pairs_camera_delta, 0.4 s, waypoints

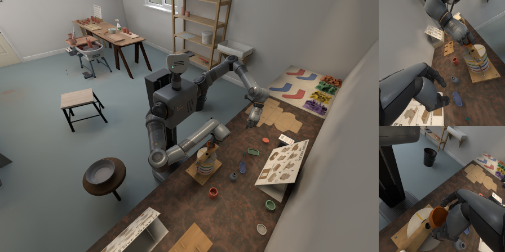R 146 125 1044, -30 74 60, 43 -45 78, 33, tips 16 12 123, 26 78 125, 6 45 63, -14 42 57. L 406 -3 1082, -3 70 72, 34 -67 66, 11, tips 17 -27 123, 25 -66 125, 6 -44 75, -13 -40 66. Base. Camera 1859, 4 -69 -72

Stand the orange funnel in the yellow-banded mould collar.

R: position x=-1 y=+9 z=+9 rotation rx=+0.2 ry=+0.2 rz=+0.0 grip=-15 thumb thumb_x=+3 thumb_y=+20 thumb_z=-3 index index_x=-2 index_y=-19 index_z=-4 middle middle_x=+0 middle_y=+0 middle_z=+0 ring ring_x=+0 ring_y=+0 ring_z=+0 | L: position x=+0 y=+0 z=+0 thumb thumb_x=+0 thumb_y=+0 thumb_z=+0 index index_x=+0 index_y=+1 index_z=+0 middle middle_x=+0 middle_y=+0 middle_z=-1 ring ring_x=+0 ring_y=+0 ring_z=-1
